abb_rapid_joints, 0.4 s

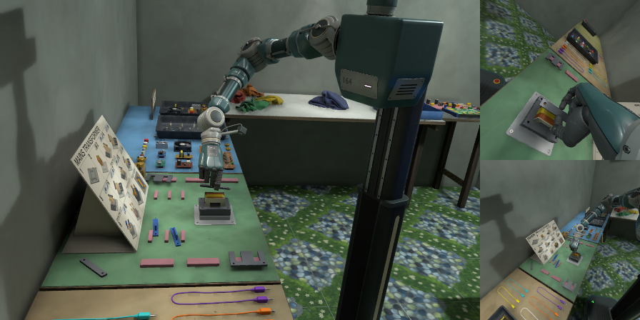R joints 30 75 -72 103 106 -31 -68, 369 -258 93, 1 0 -100, 35 94 1, 5, tips 18 33 107, 18 59 108, 6 45 63, -10 42 56, -22 42 51. Torso joints 869. Base. Camera 897 803 644, -47 -81 -35, -88 48 7
MoveAbsJ [30.4,74.6,-72.0,103.0,106.0,-30.6,-68.1], vmax, fine, tool0;
g_MoveTo 4.6;
Set_thumb [18.0,32.5,106.7];
Set_index [18.2,59.3,107.6];
Set_middle [6.4,44.8,62.9];
Set_ring [-10.4,42.0,55.9];
Set_little [-22.1,41.8,50.7];
Set_torso [868.5];
Set_base [0.0,0.0,0.0];

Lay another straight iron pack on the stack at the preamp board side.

MoveAbsJ [29.8,73.9,-72.1,101.9,106.4,-30.4,-69.1], vmax, fine, tool0;
g_MoveTo 0.3;
Set_thumb [18.3,36.1,104.9];
Set_index [18.7,54.7,105.4];
Set_middle [6.4,44.8,62.8];
Set_ring [-10.6,42.2,55.8];
Set_little [-21.7,41.8,50.5];
